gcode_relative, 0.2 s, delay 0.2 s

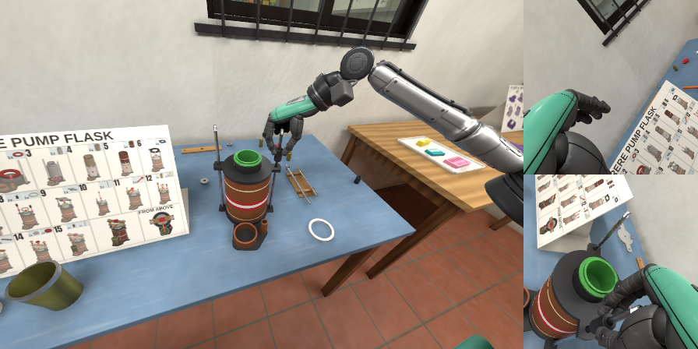R 528 -206 239, 2 2 -100, 59 81 2, 10, tips 15 33 124, 24 57 125, 5 60 125, -10 43 55, -22 42 51. L 431 371 471, 30 -21 -93, -76 54 -36, 96, tips 15 12 123, 21 -106 124, 4 -106 125, -13 -107 122, -28 -104 102. Base. Head -19 27. Camera 190 -29 469, 71 -29 -64, -31 -95 8

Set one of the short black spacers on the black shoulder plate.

T1 G91 G1 X0.3 Y0.4 Z-3.4 A0.0 B0.0 C0.0 S0.0
